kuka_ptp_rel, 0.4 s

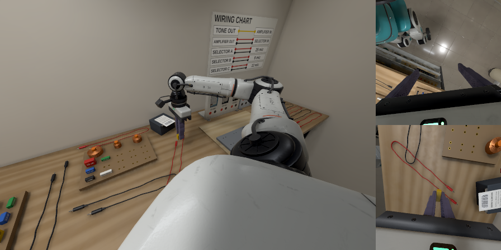R joints 56 93 -52 108 -87 93 -40, 349 -492 963, 0 0 -100, 82 -57 0, 14. L joints 144 77 -102 125 125 -116 55, 270 330 1143, 0 0 -100, 0 100 0, 128. Torso joints 369. Base. Head -64 35. Camera 108 -80 1355, 36 -74 -57, -90 -44 0

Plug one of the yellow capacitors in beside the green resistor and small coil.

R: PTP_REL {A1 8.69, A2 -20.04, A3 -2.09, A4 -9.86, A5 -8.42, A6 9.05, A7 6.64}
R: GRIP(0.0)
